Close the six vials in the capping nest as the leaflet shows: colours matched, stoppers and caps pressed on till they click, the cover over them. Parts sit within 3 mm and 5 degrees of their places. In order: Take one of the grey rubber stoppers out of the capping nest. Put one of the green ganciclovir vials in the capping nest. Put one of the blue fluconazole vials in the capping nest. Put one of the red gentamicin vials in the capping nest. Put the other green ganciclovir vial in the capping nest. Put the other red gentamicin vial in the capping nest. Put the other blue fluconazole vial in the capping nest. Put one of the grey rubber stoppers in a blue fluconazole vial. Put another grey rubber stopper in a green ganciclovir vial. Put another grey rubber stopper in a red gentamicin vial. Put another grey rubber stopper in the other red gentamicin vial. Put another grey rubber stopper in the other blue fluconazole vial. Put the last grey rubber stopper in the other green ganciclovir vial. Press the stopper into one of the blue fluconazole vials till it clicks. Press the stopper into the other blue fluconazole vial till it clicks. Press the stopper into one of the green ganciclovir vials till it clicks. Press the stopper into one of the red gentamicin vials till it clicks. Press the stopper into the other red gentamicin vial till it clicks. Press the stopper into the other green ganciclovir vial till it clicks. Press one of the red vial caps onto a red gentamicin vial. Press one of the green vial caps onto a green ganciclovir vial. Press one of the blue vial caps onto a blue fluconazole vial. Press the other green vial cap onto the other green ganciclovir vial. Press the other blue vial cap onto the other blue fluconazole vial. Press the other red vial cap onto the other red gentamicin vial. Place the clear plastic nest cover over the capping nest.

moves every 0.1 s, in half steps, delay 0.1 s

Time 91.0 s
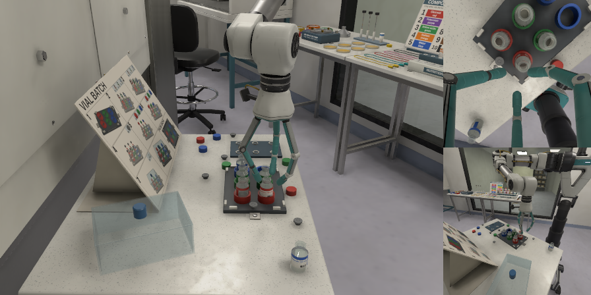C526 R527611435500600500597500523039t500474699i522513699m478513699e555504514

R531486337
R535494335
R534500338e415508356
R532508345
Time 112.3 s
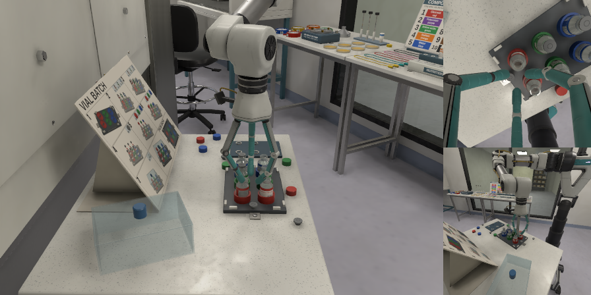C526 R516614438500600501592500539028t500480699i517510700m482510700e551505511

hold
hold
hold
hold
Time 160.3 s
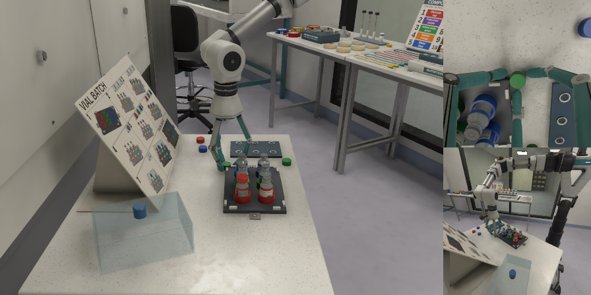C526 R503630486500600500557500582034t500477700i520512699m480511699e569510525

Rt500505500
Rt500505500i496498500m503498500
Rt500505500i496498500m503498500
Rt500505500i496498500m503498500
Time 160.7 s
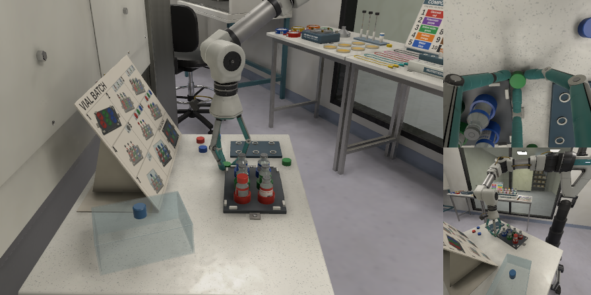C526 R503630486500600500557500582024t500483700i516510699m484509699e569510525

Rt500501500i499499500m501500500
Rt500507497i492494497m508495497
Rt500513495i484490494m516491494
Rt500517493i479487491m521488491
R504492498t500516494
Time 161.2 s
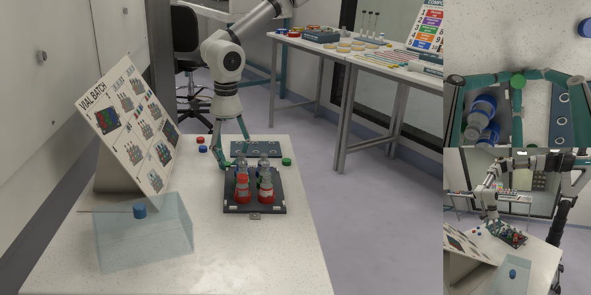C526 R503630486500600500557500582020t500485699i515509699m485509699e569510525

R504460498t500515495
R505422491
R515390463
R527378426
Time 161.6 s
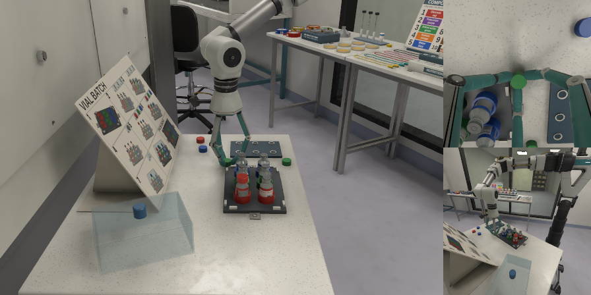C526 R503624485500600499557501582020t500486698i515509699m486509699e572508527

R540396385
R547426359
R547468365
R539496388e451498471
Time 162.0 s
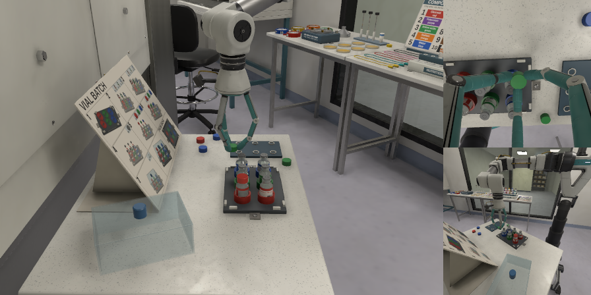C526 R509609469499600500557501582020t500486699i515509699m486509699e570507525

R527508430
Rt500514495i479488491m519487492
hold
R505500496
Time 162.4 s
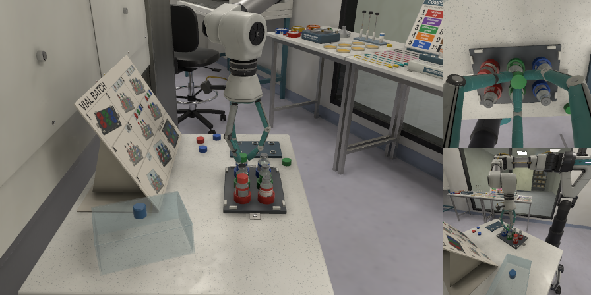C526 R512609458500600500557500582020t500486698i515509699m486509699e565507523

hold
hold
R503506497m521489492
R501514497
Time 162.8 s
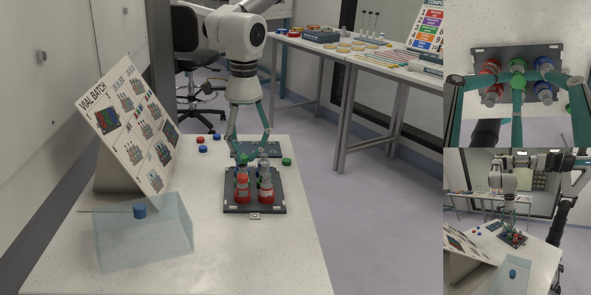C526 R512610457500600500557500582020t500486698i514510699m485508699e565507522

R501522497
R501526497
R503530497
R503532497
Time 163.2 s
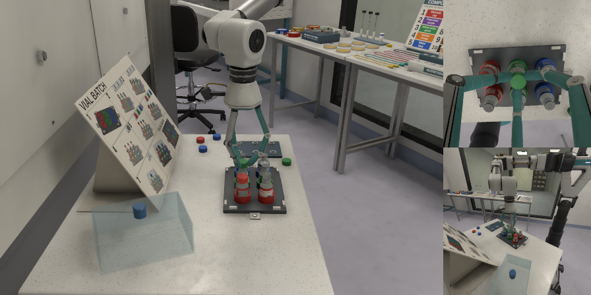C526 R512614457500600500557500582020t500486698i514510699m485509699e564508522

R504526498
hold
R503506501
R503498501
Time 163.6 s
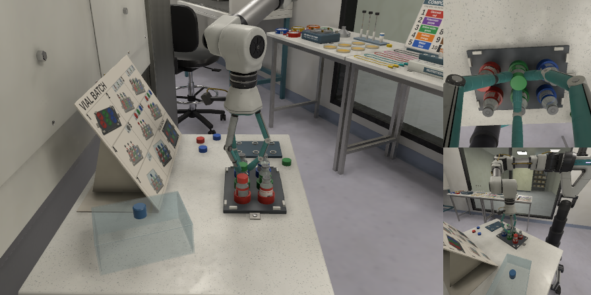C526 R512616457500600500557501582020t500486698i514510698m486509699e563508521

R503494501
hold
hold
hold
R504496498t500510497i485490494m516491494
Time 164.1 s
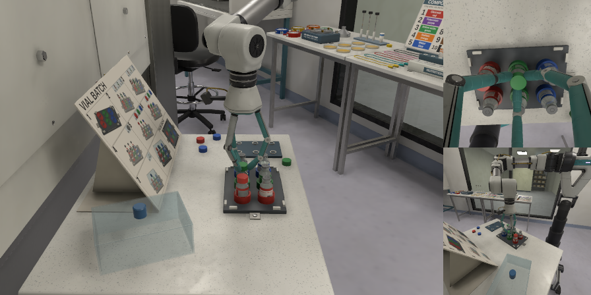C526 R512615457500600500557500582020t500486698i514510699m485509699e563508521

R504494498t500503499i495497498m505497498
Rt500499500i500501500m499500500
Rt500499500i501501500m499501500
Rt500499500i501501500m499501500
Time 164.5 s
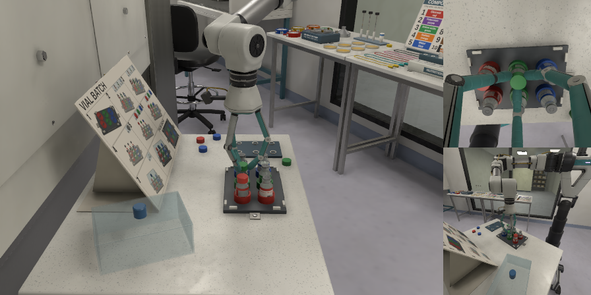C526 R512615457500600500557500582023t500484699i515511699m484509699e564508521

R502490499t500498500i502501500m499501500
R501462502t500496500i503502500m497502500
R497434512i502501500
R478436551t500496500i502500500
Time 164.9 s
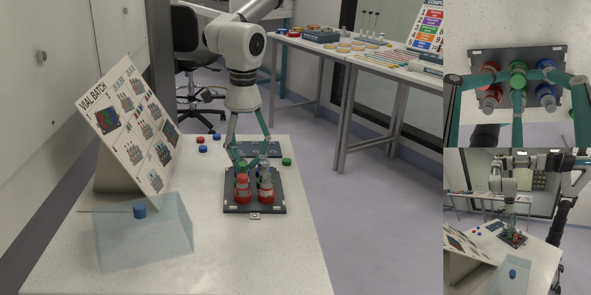C526 R512613457500600500557500582029t500481699i518512699m482511699e565507522

R456462597m499500500
R438500635t500497500i502500500m499500500
R428526652t500498501
R427540657
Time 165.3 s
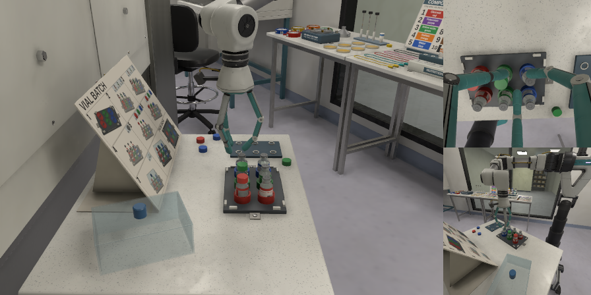C526 R505607471500600499557500582034t500477699i520512699m480512699e571507526

R428544659
R427546657e486506493
R431548651
R441548627
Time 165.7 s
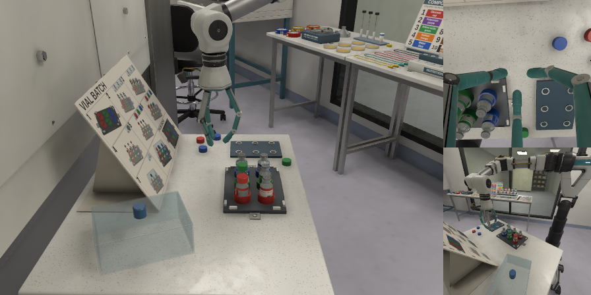C526 R495614493501600499557500582035t500476700i521512699m480512699e571508526

R456546597
R475532558
hold
R498504510
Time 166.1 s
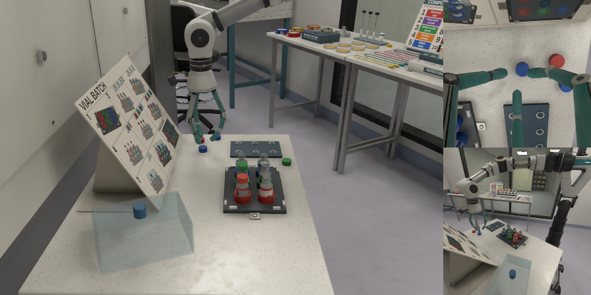C526 R486622511501600499557500582035t500476700i521512699m480512699e567510523

hold
hold
hold
R503514497
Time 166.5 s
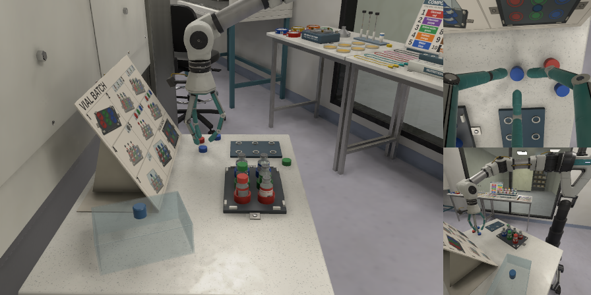C526 R486622512500600500557500582035t500476700i521512699m480512699e567510523

R503530497
R504542498
R504540498
R504526498
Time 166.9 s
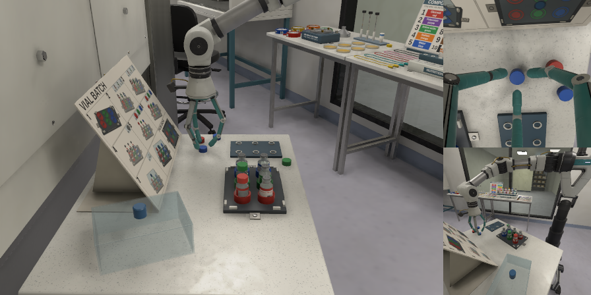C526 R486627512500600500557500582035t500476700i521512699m480512699e565511522

hold
hold
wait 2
Rt500505500i497498500m504498500
hold
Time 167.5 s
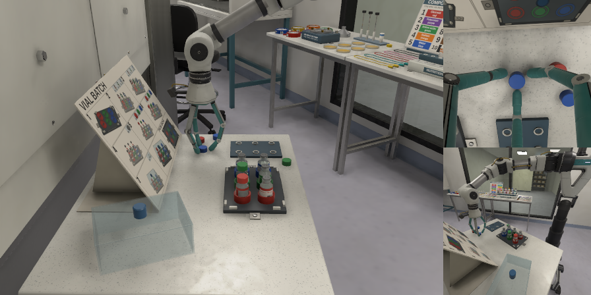C526 R486630512500600500557500582035t500476700i521512699m480512699e564513522

Rt500505500
Rt500505500i497498500m504498500
Rt500505500i497498501
Rt500505500m504498501
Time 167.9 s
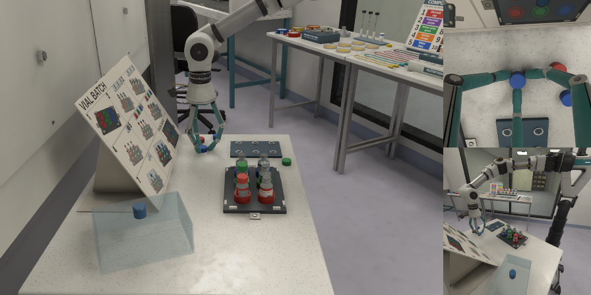C526 R486630512500600500557500582025t500482700i517510699m484510699e564513522

Rt500504499i496498499m504497499
Rt500509496i488493495m512493495
Rt500515494i481489491m519488491
Rt500516494i480488491m520488491
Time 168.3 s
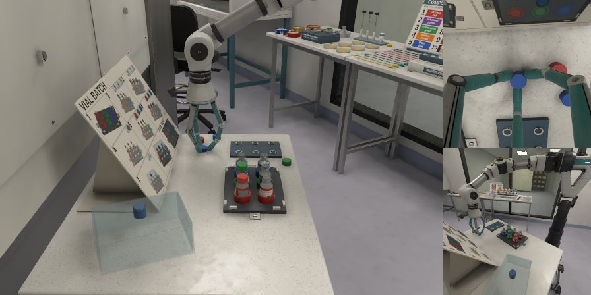C526 R486630512500600500557500582021t500485699i516509699m486509699e564513522

R507478491
R514448481502500499500
R531420456
R554406423
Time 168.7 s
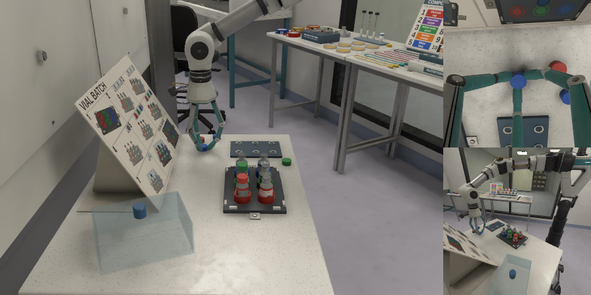C526 R486628511500600500557500582020t500486699i515509699m486509699e565512522

R576412392
R588424369
R595438360
R599448354
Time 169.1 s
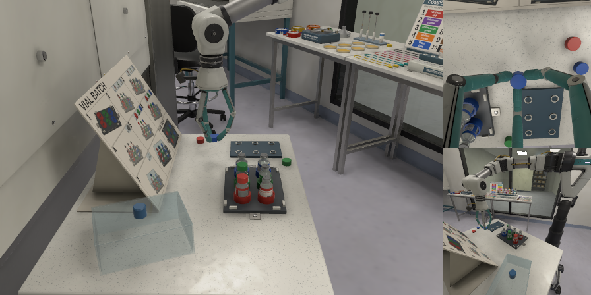C526 R497614495500600500557500582020t500486699i515509699m486509699e574507528

R591464366
R577486389
R554502423
R531506456
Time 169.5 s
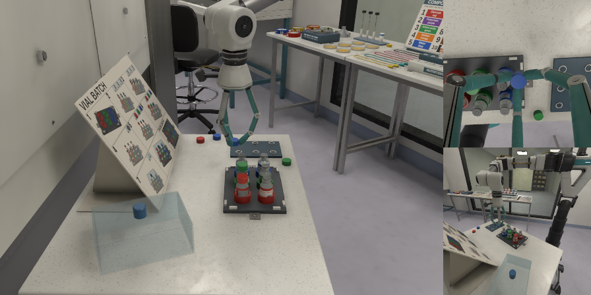C526 R510609475500600501557499582020t500486699i515509699m486509699e575507528

hold
R508500492t500515495i480490492m519488492
hold
hold
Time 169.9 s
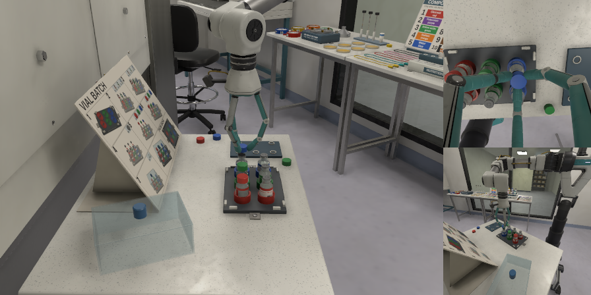C526 R513610471500600501557499582020t500486699i515509699m486509699e574507528

hold
R501506497
R502514495
R502522495
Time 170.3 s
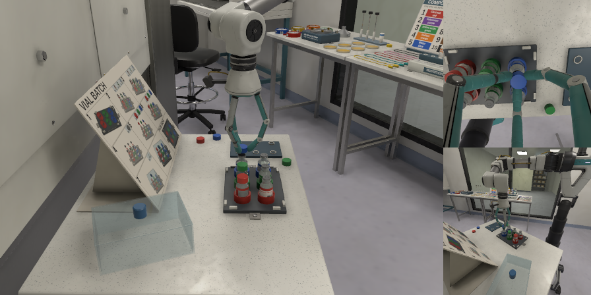C526 R513611471500600500557499582020t500486699i515510699m486508699e574507528

R501526497
R501530497
R502532499e490500498
R504526498
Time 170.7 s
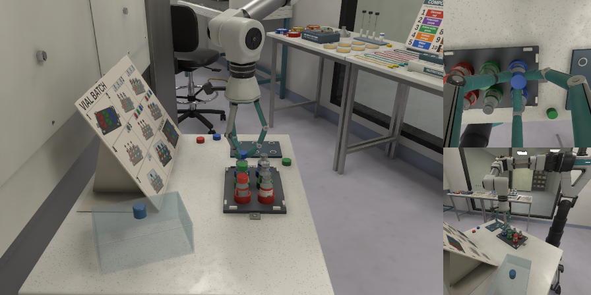C526 R513615471500600500557500582020t500486699i515510698m486508699e572508527

R504516498
R504506500
R504498500t500513496i481488493m520489492
R504496500
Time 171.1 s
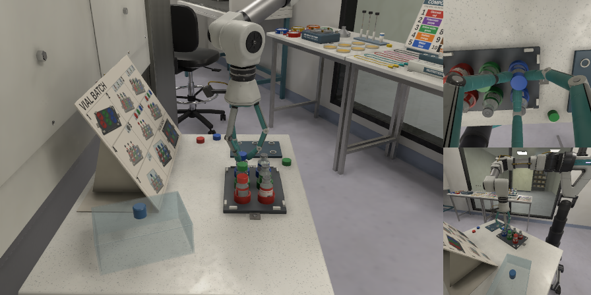C526 R513616471500600500557500582020t500486698i515510698m486508699e572508527

hold
hold
R504498498
hold
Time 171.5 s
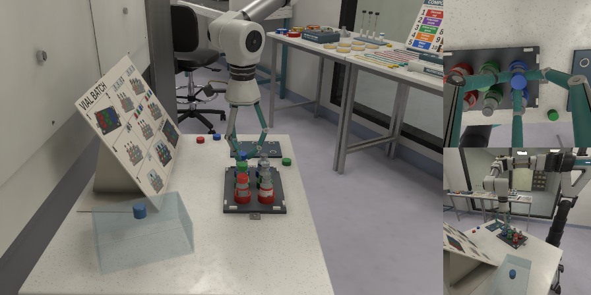C526 R513615471500600500557500582020t500486699i515510698m486508699e572508527

hold
R504496498t500507498i490494497m510494497
R504494498t500499500i499500500m500500501
Ri501500500m499500500
Rt500499500i501501500m499501500
Rt500498500i502501500m499501499
R504492498t500497500i502501500m498501500
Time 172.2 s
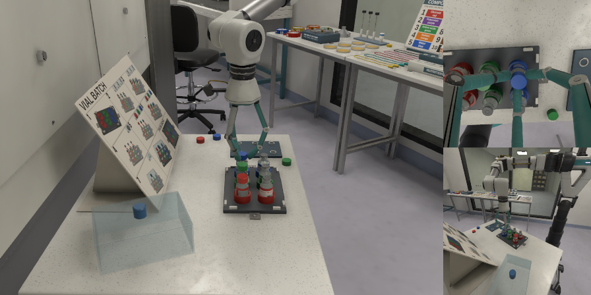C526 R513615471500600500557499582024t500484699i517511699m484510699e572508527

R504468498t500494500i504502500m496502500
R512446503t500495500i503501500
R544450523t500496500i501500500
R583472547
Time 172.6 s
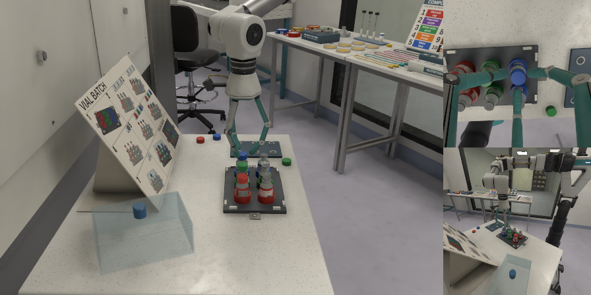C526 R514610472500600500557500582034t500477699i521512699m480512699e576507529

R612506565m499500500
R624530573
R626546572500500500500e630498536
R618556567e621498529
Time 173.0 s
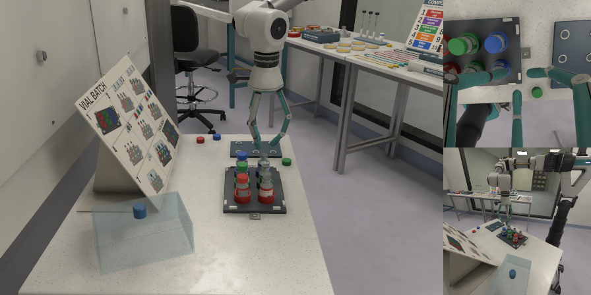C526 R529611481500600500557500582035t500476699i520512699m480512699e589506535

R599558554
R572554537
R542538521
hold
